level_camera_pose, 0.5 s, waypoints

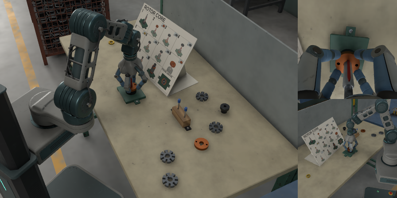R -85 972 1165, -2 100 1, -97 -2 24, 50, tips 0 -34 156, 34 0 156, 0 36 157, -35 0 157. Base. Camera 1024, 0 67 74, 100 0 0
R479743541498600501403498524050t500500500i500500500m500500500r500500500 B500500500

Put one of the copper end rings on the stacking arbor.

R479744541498600501403498524055t500496500i504500500m500504500r496500500
